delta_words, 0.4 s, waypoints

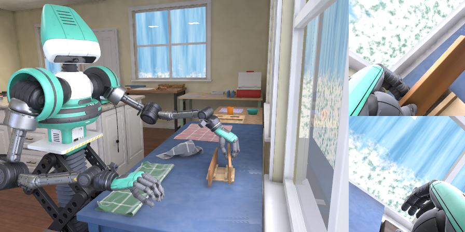R -69 409 726, 69 70 -18, 68 -71 -18, 31, tips 15 24 124, 21 70 125, 4 70 125, -13 71 122, -27 73 109. L 235 419 1096, 5 100 -3, -89 6 44, 3, tips 17 -38 124, 20 -58 125, 5 -54 125, -13 -50 121, -28 -53 110. Base. Camera 1329, -1 20 98, 100 3 0

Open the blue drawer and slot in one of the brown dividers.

R right 0 open 1t500500500i500500500m500500500r500500500l500501500 L left 12 up 71 near 1 cw 2 close 3t502464481i499523490m500512494r501504498l500500500 B500500500
